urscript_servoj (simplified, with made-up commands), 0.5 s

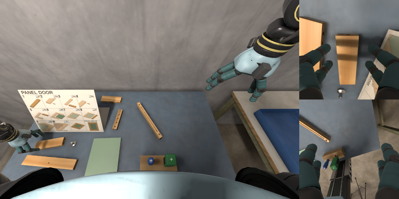R joints 103 72 -74 124 -70 111 -13, 357 -267 451, 0 0 -100, -35 -94 0, 112, tips 19 -66 131, 19 66 131, -19 66 131, -19 -66 131. L joints 64 81 -120 55 -52 45 -32, 279 669 54, 0 -1 -100, 99 17 0, 67, tips 19 42 131, 19 -41 131, -19 -41 131, -19 41 131. Torso joints 832. Base. Head 0 55. Camera 125 2 722, 57 0 -82, 0 -100 0
right: servoj([1.7981, 1.2528, -1.2870, 2.1604, -1.2163, 1.9330, -0.2336])
right: rq_move(0)
right: set_thumb([0.019, -0.066, 0.131])
right: set_index([0.019, 0.066, 0.131])
right: set_middle([-0.019, 0.066, 0.131])
right: set_ring([-0.019, -0.066, 0.131])
left: servoj([1.1253, 1.4212, -2.1027, 0.9555, -0.9141, 0.7828, -0.5626])
left: rq_move(103)
left: set_thumb([0.019, 0.042, 0.131])
left: set_index([0.019, -0.041, 0.131])
left: set_middle([-0.019, -0.041, 0.131])
left: set_ring([-0.019, 0.041, 0.131])
set_torso([0.832])
set_base([0.000, 0.000, 0.0000])
set_head([-0.0016, 0.9613])

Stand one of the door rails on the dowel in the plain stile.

left: servoj([1.1209, 1.4118, -2.1106, 0.9457, -0.9082, 0.7704, -0.5646])
left: rq_move(102)
left: set_ring([-0.019, 0.041, 0.132])
set_base([0.000, 0.000, -0.0001])
set_head([0.0011, 0.9613])
